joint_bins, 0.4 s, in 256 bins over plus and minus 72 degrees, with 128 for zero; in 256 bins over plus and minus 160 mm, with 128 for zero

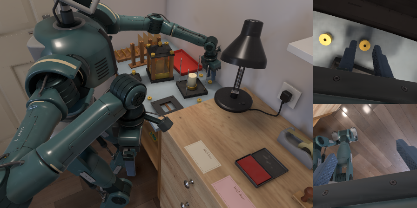R joints 102 92 -77 135 -72 108 -134, 269 -349 1075, 0 -1 -100, 0 -100 1, 110. L joints 70 42 -83 59 74 -69 51, 599 373 826, 16 7 -98, 53 -85 3, 30. Torso joints 407. Base. Camera 348 -736 1597, -4 75 -67, 100 5 0

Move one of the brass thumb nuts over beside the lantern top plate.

128 128 128 128 128 128 128 255 127 127 128 128 128 129 128 70 128 128 128 128
